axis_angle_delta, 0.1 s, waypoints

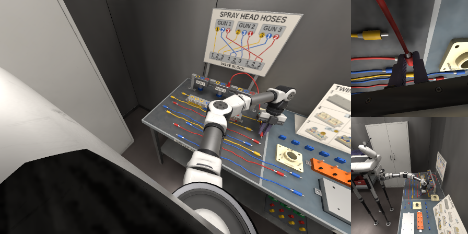R 810 -169 50, -34 -11 -93, 21 -98 3, 13. Base. Camera 237 42 594, 56 36 -75, 53 -85 0

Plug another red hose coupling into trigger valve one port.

position: 0.8 0.8 0.4; rotation: -0.02 -0.98 -0.22 20.9; gripper: 0.0
base: 0.0 0.0 0.0
